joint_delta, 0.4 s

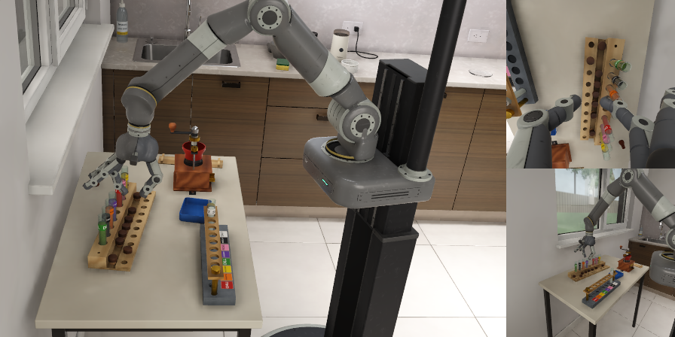R joints 5 38 -11 98 -2 47 -15, 632 -141 188, 6 -2 -100, 94 -32 7, 32, tips 0 -29 175, 30 122 159, 0 27 178, -30 122 160. Torso joints 873. Base. Camera 887 1380 1059, -33 -83 -45, -94 33 9

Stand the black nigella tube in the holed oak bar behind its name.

R503604501342490563510501t500500500i500503497m500500500r500503497 B500500500
